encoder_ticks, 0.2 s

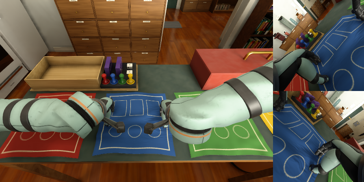R joints 130 56 -112 135 -149 83 -85, 482 -94 12, 0 0 -100, 100 -4 0, 32, tips 13 15 104, 18 58 104, 3 61 104. L joints 83 55 -59 134 85 -120 128, 492 96 13, 1 0 -100, -100 4 -1, 43, tips 12 -11 104, 18 -66 105, 3 -68 105. Torso joints 94. Base. Head 0 28. Camera 264 0 402, 67 0 -75, 0 -100 0
3531,2684,778,3581,348,2997,1084,32,13,15,104,18,58,104,3,61,104,2990,2673,1372,3570,3016,678,3505,43,12,-11,104,18,-66,105,3,-68,105,94,0,0,2048,2049,2366

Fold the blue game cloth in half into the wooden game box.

3527,2681,775,3579,339,2998,1088,35,13,16,104,18,63,105,3,63,105,2983,2671,1370,3569,3002,681,3502,11,14,-34,100,18,-52,103,3,-60,104,93,0,0,2048,2049,2366
